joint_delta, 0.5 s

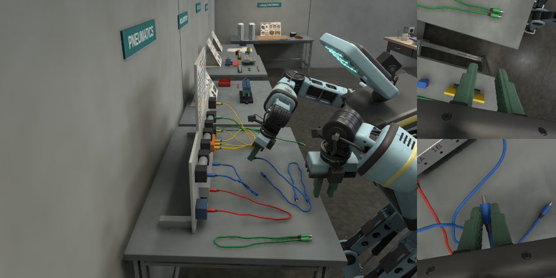R joints 134 12 -104 94 80 -84 103, 561 -32 152, 44 -16 -89, -35 -94 0, 13. L joints 151 78 -97 103 117 -106 -55, 407 416 277, 2 -25 -97, -100 -5 -1, 26. Torso joints 408. Base. Camera 655 1172 761, 6 -91 -40, -100 -6 -2

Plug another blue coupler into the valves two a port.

R440525450401376695273487 L501500501500501499500500 B500500500
